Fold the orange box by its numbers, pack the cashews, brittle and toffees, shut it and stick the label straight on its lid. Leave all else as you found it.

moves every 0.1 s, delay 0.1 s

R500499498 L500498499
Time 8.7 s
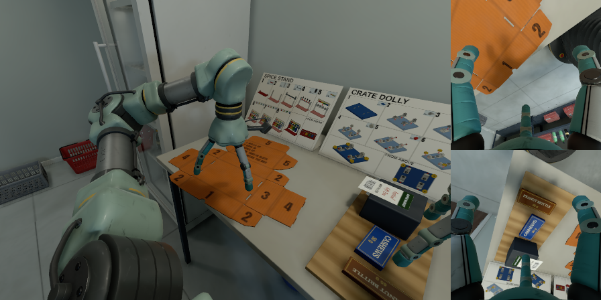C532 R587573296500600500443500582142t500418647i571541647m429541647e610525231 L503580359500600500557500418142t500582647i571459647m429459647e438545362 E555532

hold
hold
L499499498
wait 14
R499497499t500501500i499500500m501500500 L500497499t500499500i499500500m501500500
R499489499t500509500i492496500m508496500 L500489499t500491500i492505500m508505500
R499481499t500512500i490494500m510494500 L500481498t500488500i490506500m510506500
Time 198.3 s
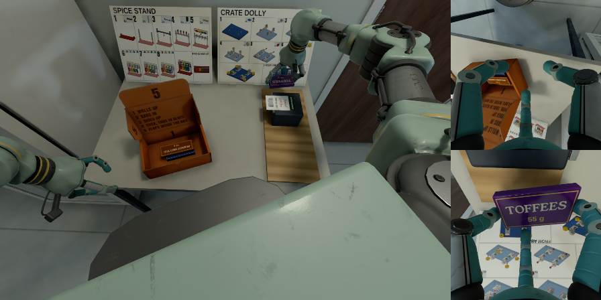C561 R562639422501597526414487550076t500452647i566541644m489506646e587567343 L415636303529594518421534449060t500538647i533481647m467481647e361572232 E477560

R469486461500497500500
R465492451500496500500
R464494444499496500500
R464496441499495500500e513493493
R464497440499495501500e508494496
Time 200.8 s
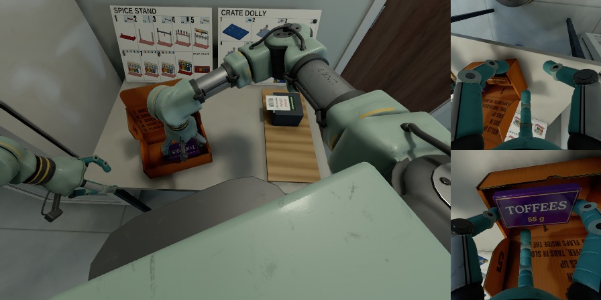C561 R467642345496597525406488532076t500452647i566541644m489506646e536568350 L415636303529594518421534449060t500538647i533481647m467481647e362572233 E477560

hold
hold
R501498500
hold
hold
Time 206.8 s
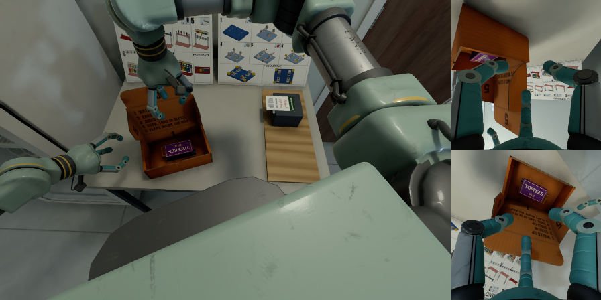C561 R465601349498600506402499479052t500471646i539523646m477514646e536544351 L415641334534564569407534514060t500538647i533481647m467481647e367588229 E477560

R499481542504458498500i490494500 L524509510
R496492537506461498500i490494500 L520507507
R495502529508468499500t500502500i498499500m503498500 L517506505
R496511518506479499500t500508497i493496497m511494496 L511507502
R499517508504490500500t500501500i498499500m501500500e496525500 L507509500e503506505
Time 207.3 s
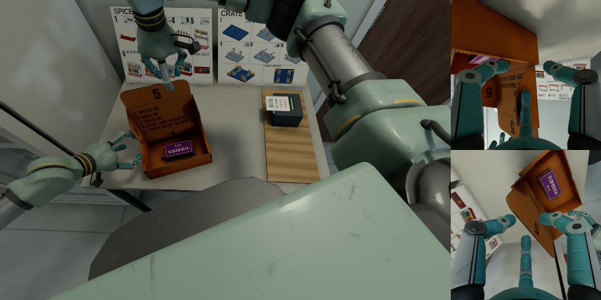C561 R463596365497599511428505431039t500474646i527516646m478513646e534547351 L423645337534563570407533515060t500538647i533481647m467481647e371595234 E477560

R500519502t500497501i497498501m497502501 L503510499e503508503
R501520500m494503502 L502509499m500499500
R502513500 L502508499
Ri499499500 Li506501501
Li508501502
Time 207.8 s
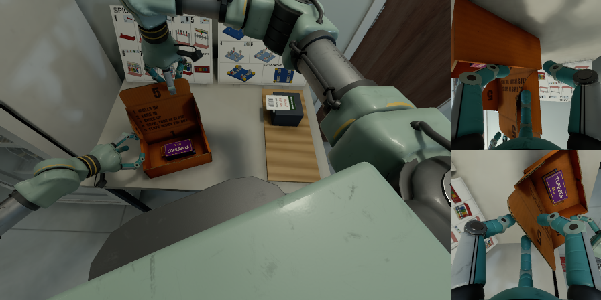C561 R462602367496599513432507427038t500473647i524514647m477513647e534555352 L424647338534562570407534515058t500538647i526478645m467481647e372597235 E477560

Li509501502
Li511502503
Li512502503
Rt500505500i495498500m504497500 Li514503503
Li515503503
Rt500505500i496497500m505497500 Li516503503
Rt500505500i496497500m505498500 Li517503502
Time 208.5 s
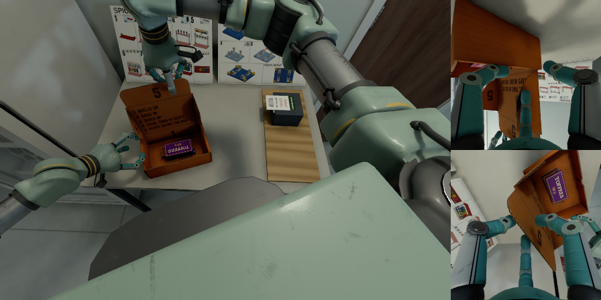C561 R462603367496599513432507427031t500477647i520512647m479511647e534555352 L424647338534563570407534515058t500538647i527478645m467481647e372597235 E477560

Rt500505500i496497500m505498500 Li518504502
Rt500505500i495498500m505497500 Li519504502m499500500
Rt500505500i495497500m505497500 Li520504502
Rt500505500i495497500m505497500 Li521505502
Rt500505500i495497500m505497500 Li521505502
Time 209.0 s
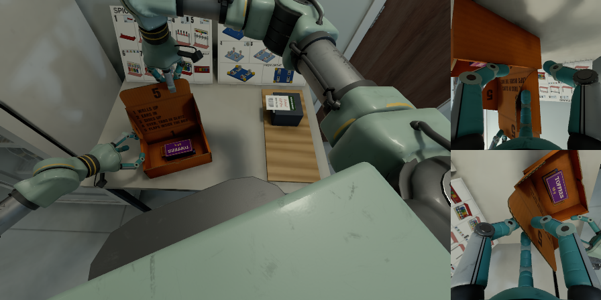C561 R462603367496599513432507427016t500484647i514508647m486508647e534555352 L424647338535562570407535515058t500538647i528478646m467481647e372597235 E477560

Rt500505500i495497500m505497500 Li522505502
Rt500506500i495497500m505497500 Li523505502m499499500
Rt500506499i499499499m506497499 Li524506502
Rt500506499 Li525506501
Rt500512493i483490489m516491489 Li525506501
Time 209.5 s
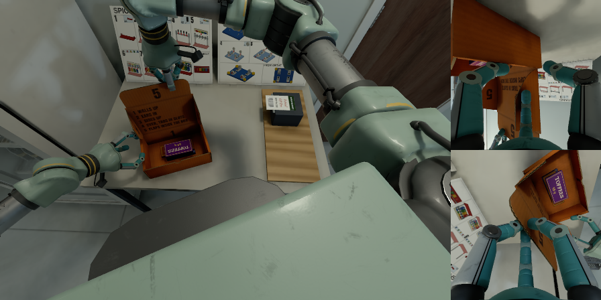C561 R462603367496599513432507427004t500491648i510506648m492504648e534555352 L424647338535562570407535515059t500538647i529479646m467481647e372597235 E477560

Rt500522484i469482476m528484475 Li526506501
Rt500529476i461478463m536479462 Li526506501m499498500
R502499495502500501500t500528478i463479464m535480464 Li527506500
R504500487505499502500
R506503480509499503500 Li527507500
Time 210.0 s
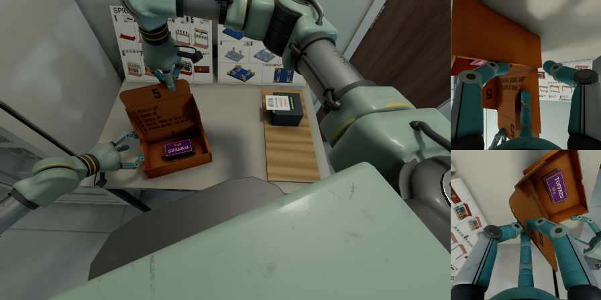C561 R462603366496599514432507427000t500494645i508505646m495503646e534556352 L424647338535562570408535515060t500538647i531480646m466481646e372597235 E477560

R507506477512499503500 Li528507500
R507510476516500505500
R507515478519500506500m534481465 Li528506500
R507520480523500507500 Li528505500
R506525483526500508500e502525498 Lm499500500
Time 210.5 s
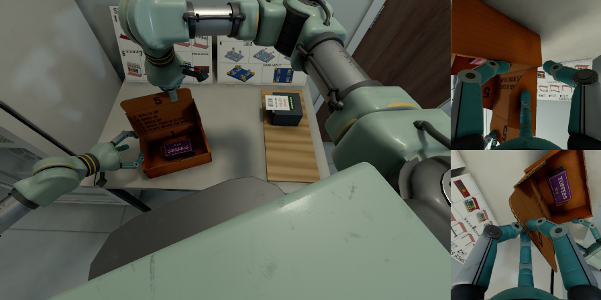C560 R464604359490594533432517429000t500494645i508504646m495502645e539556353 L424646339535562571407535515060t500538647i532482646m467480646e371597236 E477560

R505530486528500509500i464480466e497532496 Li529504500
R504534490529500509500e493539494
R503536494529500509500e490544491 Lm501500500
R502536495529500509500i462479463 Li530503500
R502535497529500510500
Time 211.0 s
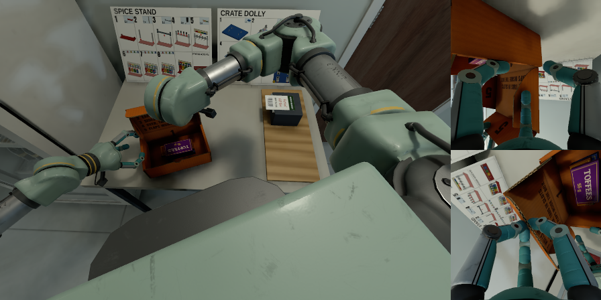C560 R466612355478569569428536441000t500494645i510505648m494501645e537567352 L424646339535561571408535515060t500538647i532482646m466481646e372597237 E477560

R501534500528500510500i460478461
R500529501523500508500i459477460 Li530503500
hold
R501514499i458477459
Li531502500
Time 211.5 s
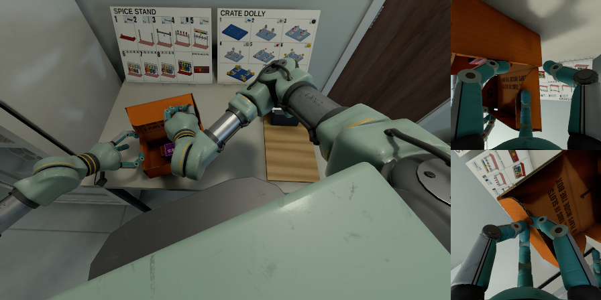C560 R465620355471532590422547458002t500493645i513506649m494500645e535586346 L424646339535562571407535515060t500538647i532482646m467481646e371597237 E477560

hold
hold
R502505496492500497500t500524483i462480466m530485471
R503500494489500496500t500503495i482491485m510497490e501491504 Li532502500
R503495494486500495500t500480501i510507496m483513501e501487505 Li532501500
